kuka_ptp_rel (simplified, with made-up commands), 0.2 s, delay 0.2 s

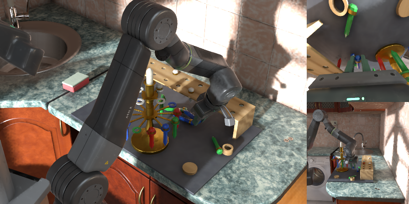R joints 24 42 81 32 58 79, 551 -172 84, 23 39 -89, -86 51 0, 20. Torso joints 496. Base. Camera -538 -454 996, 74 30 -60, 38 -92 0

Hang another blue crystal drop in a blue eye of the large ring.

PTP_REL {A1 -4.24, A2 -4.54, A3 0.11, A4 -4.14, A5 1.93, A6 7.71}
GRIP(0.3)
